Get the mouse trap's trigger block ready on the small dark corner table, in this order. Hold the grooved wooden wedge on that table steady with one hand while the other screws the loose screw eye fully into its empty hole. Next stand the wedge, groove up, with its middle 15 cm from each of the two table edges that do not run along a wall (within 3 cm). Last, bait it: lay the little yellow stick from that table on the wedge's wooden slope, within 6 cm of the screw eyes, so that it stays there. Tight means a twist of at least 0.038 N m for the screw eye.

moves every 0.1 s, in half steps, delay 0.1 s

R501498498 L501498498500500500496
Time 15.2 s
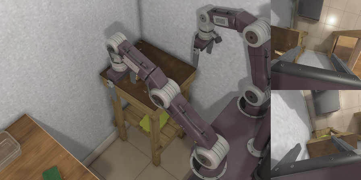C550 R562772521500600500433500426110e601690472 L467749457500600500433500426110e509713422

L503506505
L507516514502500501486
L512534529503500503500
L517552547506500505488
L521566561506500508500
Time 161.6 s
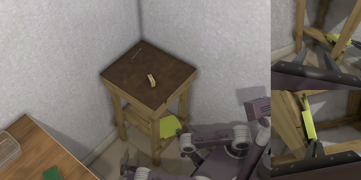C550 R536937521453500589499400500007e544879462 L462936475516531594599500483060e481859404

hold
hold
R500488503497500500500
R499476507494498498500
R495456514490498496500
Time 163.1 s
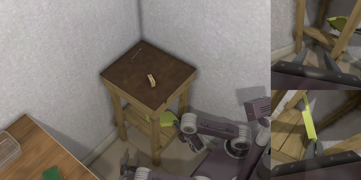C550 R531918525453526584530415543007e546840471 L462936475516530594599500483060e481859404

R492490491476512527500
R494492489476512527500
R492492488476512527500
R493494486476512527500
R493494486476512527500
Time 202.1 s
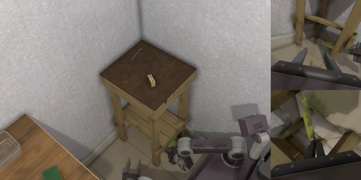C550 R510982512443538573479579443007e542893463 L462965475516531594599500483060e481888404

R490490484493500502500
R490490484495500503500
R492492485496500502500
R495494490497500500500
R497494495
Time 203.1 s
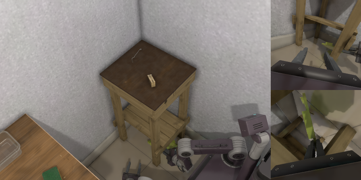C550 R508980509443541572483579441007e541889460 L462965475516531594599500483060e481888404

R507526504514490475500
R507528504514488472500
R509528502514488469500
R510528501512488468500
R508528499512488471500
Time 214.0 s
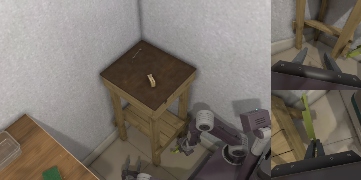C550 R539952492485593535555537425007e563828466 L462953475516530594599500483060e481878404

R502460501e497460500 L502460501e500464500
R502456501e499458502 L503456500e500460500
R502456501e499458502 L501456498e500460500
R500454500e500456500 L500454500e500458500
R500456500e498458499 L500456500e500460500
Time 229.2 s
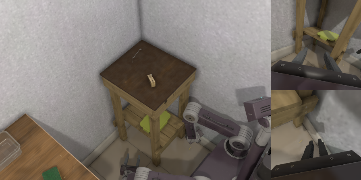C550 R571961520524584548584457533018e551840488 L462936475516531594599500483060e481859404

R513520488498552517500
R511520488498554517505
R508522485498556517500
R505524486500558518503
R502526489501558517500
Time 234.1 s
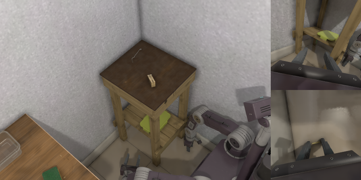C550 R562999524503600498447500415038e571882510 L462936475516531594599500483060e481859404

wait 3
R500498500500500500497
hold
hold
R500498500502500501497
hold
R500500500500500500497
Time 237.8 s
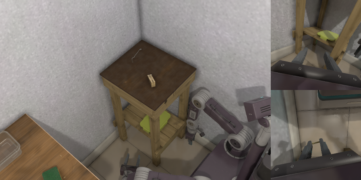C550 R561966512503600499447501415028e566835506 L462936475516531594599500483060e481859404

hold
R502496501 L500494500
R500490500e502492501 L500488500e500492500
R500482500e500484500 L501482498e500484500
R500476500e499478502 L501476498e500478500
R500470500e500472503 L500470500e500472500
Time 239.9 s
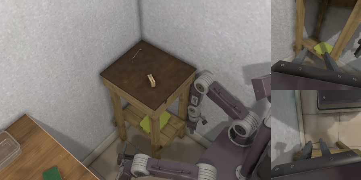C550 R561930513503600499447501415028e567800505 L462899475516531594599500483060e481823404

R500456500e500458500 L502456501e500460500
R500458500e500460500 L501458498e500460500
R501458498e500460500 L501458498e500460500
R501458498e500460500 L500458500e500460500
R501458498e500460500 L502456501e500460500
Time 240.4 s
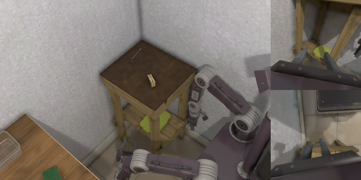C550 R561917513503600499447501415028e567787505 L462887475516531594599500483060e481810404

R500462500e500464503 L503460500e500464500
R502458501e500460503 L501458498e500460500
R503454500e502456501 L500452500e500456500
R501456498e500458500 L500456500e500460500
R500458500e500460500 L503456500e500460500
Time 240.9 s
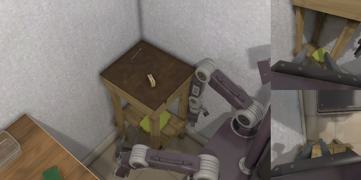C550 R561906513503600499447501415028e567776505 L462876475516531594599500483060e481799404

R500458500e500460500 L501458498e500460500
R500458500e500460500 L501456498e500460500
R501460498e500462500 L501460498e500462500
R501460498e500462500 L502460501e500464500
R503462500e500462503 L502460501e500464500
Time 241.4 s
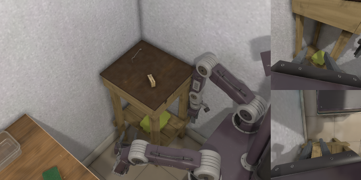C550 R561896513503600499447501415028e567765505 L462866475516531594599500483060e481789404

R502456501e500458503 L501454498e500458500
R500454500e499456502 L501454498e500456500
R500450500e500452500 L501450498e500454500
R501452498e500454500 L502452501e500454500
R501454498e500456500 L502454501e500456500
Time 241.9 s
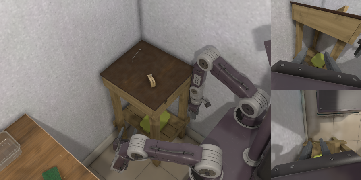C550 R561885513503600499447501415028e567756505 L462855475516531594599500483060e481779404

R501456498e500458500 L503456500e500458500
R500456500e500458500 L501454498e500458500
R502456501e502458501 L501454498e500458500
R503458500e500460503 L501458498e500462500
R501462498e499464502 L500460500e500464500
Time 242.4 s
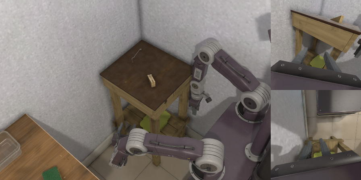C550 R561874513503600499447501415028e567744505 L462844475516531594599500483060e481768404

R501466498e497468503 L500464500e500468500
R500472500e497474503 L503472500e500474500
R500478500e499480502 L503478500e500480500
R501486498e500488500 L503484500
hold
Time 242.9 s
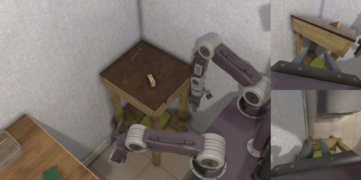C550 R561867513503600499447500415028e566736506 L462837475516531594599500483060e481760404

hold
hold
R501484498500502500500
R498466499502504501500
R496442499503506503500
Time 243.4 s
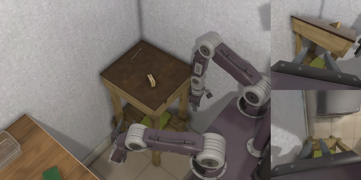C550 R561865513503600499447501415028e567735505 L462836475516531594599500483060e481759404

R493420499505508504500
R491406498505510504500
R490402496505512504500
R489402498505512504500
R490400499505512504500 L500498500
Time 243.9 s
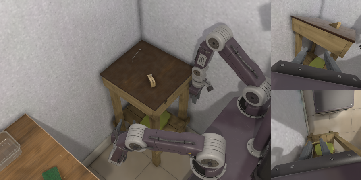C550 R558843512499600503439502420028e572717497 L462836475516530594599500483060e481759404

R490400499505510504500
R489402498503510503500
R484402500503512503500
R475404505505514504500
R458416511509518505500
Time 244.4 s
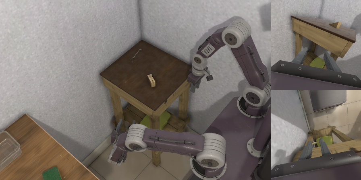C550 R554815513496600508431503428028e586697481 L462836475516530594599500483060e481759404

R445428518512524508500
R428444525512530511500
R416456530514532512500
R410468533515530510500
R410472533516530512500
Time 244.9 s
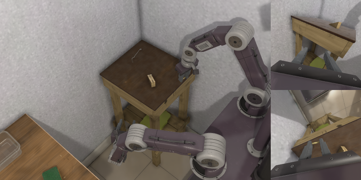C550 R537802519493598520416505446028e585696476 L462836475516531594599500483060e481759404

R410482536514526512500
R409492537512522511500
R410506539509520508500
R410514539509518508500
R412520540509518508500
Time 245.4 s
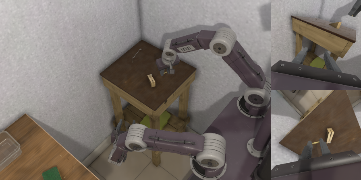C550 R511801529492594532405503468028e568709480 L462836475516531594599500483060e481759404

R417526537511516509500
R434538530508512507500
R455546521503506505500
R478540513
R496528505
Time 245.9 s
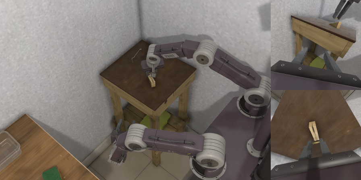C550 R496810536492592537403500477028e556726484 L462836475516531594599500483060e481759404

R502514501
hold
hold
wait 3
R504498498
hold
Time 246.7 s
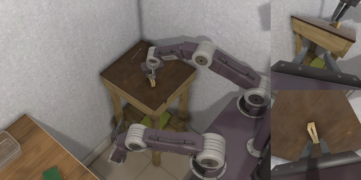C550 R495812536491592538403500477028e556727484 L462836475516531594599500483060e481759404

hold
hold
R502500501
R503506503
R503510503
R503510503
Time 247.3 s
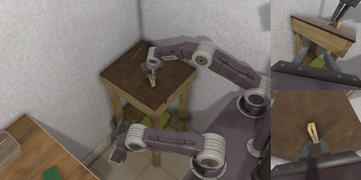C550 R496813536491592538403500477028e556727485 L462836475516531594599500483060e481759404

R502510501
R503510500
R503510500
R503506500
R503504500
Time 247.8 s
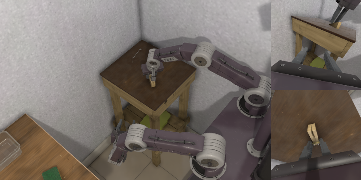C550 R496816537491592538403500477028e555728485 L462836475516531594599500483060e481759404

R503504500
R503504500
R503504500500500500514
hold
R503498500
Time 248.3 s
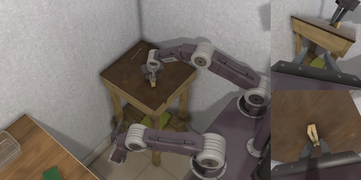C550 R496817537491592538403500477030e555729485 L462836475516531594599500483060e481759404

hold
hold
hold
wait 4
R503488500
R503472500500500500508
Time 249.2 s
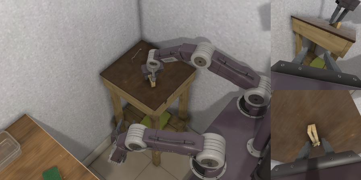C550 R496817537491592538403500477042e555729485 L462836475516531594599500483060e481759404

R503452500
R500436500
R501428498
R503430500
R503444500
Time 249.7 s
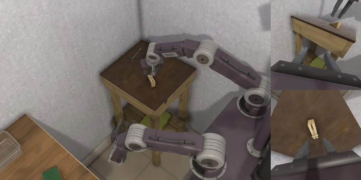C550 R496803537491592538403500477050e558723484 L462836475516531594599500483060e481759404

R503462500
R503480500
R502492501
hold
hold
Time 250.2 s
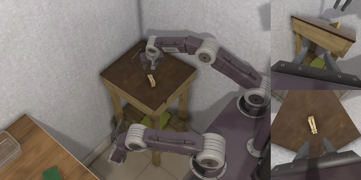C550 R495796537491592538403500477050e558722483 L462836475516531594599500483060e481759404

hold
hold
hold
hold
hold
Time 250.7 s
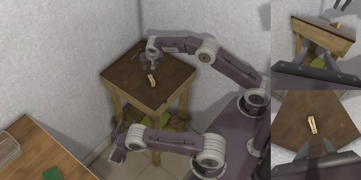C550 R495796537491592538403500477050e558722483 L462836475516531594599500483060e481759404

hold
hold
hold
hold
hold
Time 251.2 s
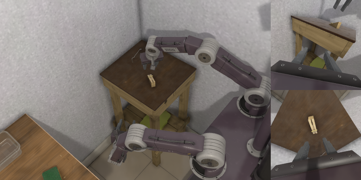C550 R495796537491592538403500477050e558722483 L462836475516531594599500483060e481759404

done
